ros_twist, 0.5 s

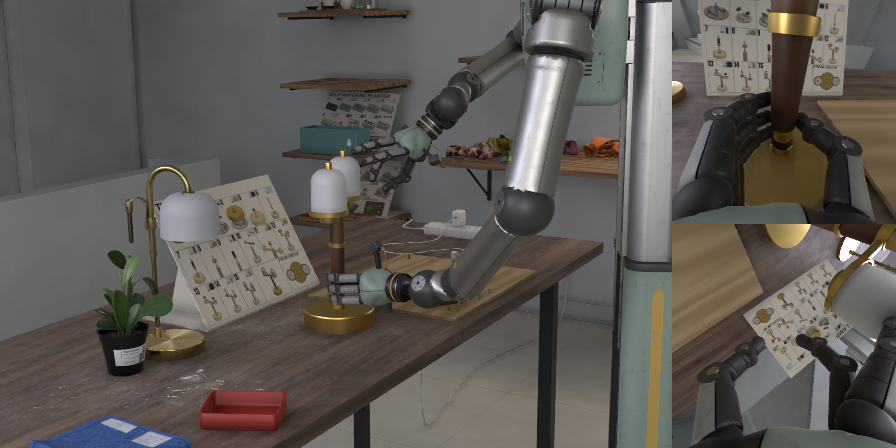R 441 -241 280, 67 16 -72, 43 71 56, 36, tips 0 -32 145, 23 102 129, 0 22 147, -23 102 129. L 509 -43 90, 84 -54 -12, -54 -84 0, 23, tips 0 20 144, 23 -19 147, 0 -20 146, -23 -17 146. Base. Camera 195 1964 653, 15 -97 -21, -99 -15 -2

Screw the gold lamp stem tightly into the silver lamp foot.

right_twist: {linear: {x: -0.164, y: -0.029, z: -0.176}, angular: {x: -0.52, y: 0.20, z: 0.57}}
right_gripper: {position: 0.027}
right_thumb: {thumb_x: 0.000, thumb_y: 0.007, thumb_z: 0.000}
right_index: {index_x: 0.000, index_y: 0.003, index_z: -0.001}
right_middle: {middle_x: 0.000, middle_y: 0.001, middle_z: -0.002}
right_ring: {ring_x: 0.000, ring_y: 0.002, ring_z: 0.000}
left_twist: {linear: {x: 0.006, y: 0.005, z: 0.000}, angular: {x: -0.01, y: 0.01, z: -0.78}}
left_gripper: {position: 0.008}
left_thumb: {thumb_x: 0.000, thumb_y: 0.000, thumb_z: 0.000}
left_index: {index_x: 0.000, index_y: 0.000, index_z: 0.000}
left_middle: {middle_x: 0.000, middle_y: 0.000, middle_z: 0.000}
left_ring: {ring_x: 0.000, ring_y: 0.000, ring_z: 0.000}
cmd_vel: {linear: {x: 0.000, y: 0.000}, angular: {z: 0.000}}
